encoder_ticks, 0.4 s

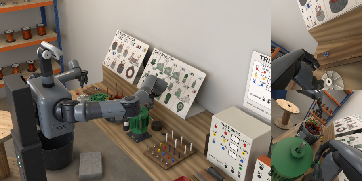R joints 85 57 -79 84 126 -61 -53, 619 -102 183, 1 -1 -100, 2 100 -1, 0, tips 17 35 108, 25 55 109, 6 44 64, -13 42 57. L joints -15 55 13 124 27 -86 60, 452 505 120, 0 0 -100, -70 -72 0, 36, tips 17 -20 123, 26 -73 125, 6 -73 125, -13 -40 67. Torso joints 610. Base. Camera -402 -1595 1292, 46 74 -48, 85 -53 0
3018,2699,1154,3003,3486,1348,1440,0,17,35,108,25,55,109,6,44,64,-13,42,57,1874,2673,2193,3456,2358,1070,2726,36,17,-20,123,26,-73,125,6,-73,125,-13,-40,67,610,0,0,2048

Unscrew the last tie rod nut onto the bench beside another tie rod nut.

3029,2450,1238,2636,3494,913,909,0,19,45,102,24,46,103,6,45,63,-13,43,56,1875,2674,2193,3455,2359,1070,2725,36,17,-20,124,26,-72,125,6,-73,125,-13,-40,66,609,0,0,2048
